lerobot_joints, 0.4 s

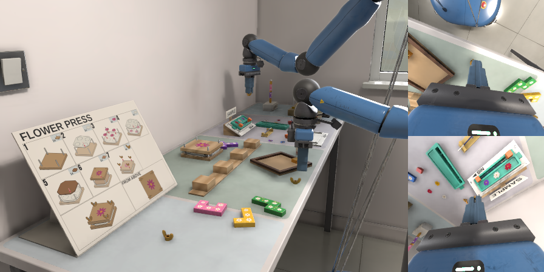R joints 37 36 75 0 -111 5, 517 -551 183, 1 -1 -100, 67 74 0, 2. L joints -25 -16 121 0 -105 21, 302 110 59, 0 0 -100, 7 100 0, 0. Torso joints 749. Base. Camera 379 1142 443, 20 -94 -27, -98 -20 -2
{"right_j1.pos": 37.4, "right_j2.pos": 36.2, "right_j3.pos": 75.1, "right_j4.pos": 0.0, "right_j5.pos": -110.9, "right_j6.pos": 4.5, "right_grip.pos": 2, "left_j1.pos": -25.2, "left_j2.pos": -16.2, "left_j3.pos": 121.3, "left_j4.pos": 0.0, "left_j5.pos": -105.4, "left_j6.pos": 21.4, "left_grip.pos": 0, "t1.pos": 749.2, "forward.pos": 0.0, "left.pos": 0.0, "turn_left.pos": 0.0}

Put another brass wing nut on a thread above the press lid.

{"right_j1.pos": 37.4, "right_j2.pos": 36.0, "right_j3.pos": 75.5, "right_j4.pos": -0.1, "right_j5.pos": -111.2, "right_j6.pos": 4.5, "right_grip.pos": 0, "left_j1.pos": -25.2, "left_j2.pos": -14.2, "left_j3.pos": 119.4, "left_j4.pos": 0.0, "left_j5.pos": -105.5, "left_j6.pos": 21.9, "left_grip.pos": 23, "t1.pos": 749.1, "forward.pos": 0.4, "left.pos": 0.0, "turn_left.pos": 0.0}
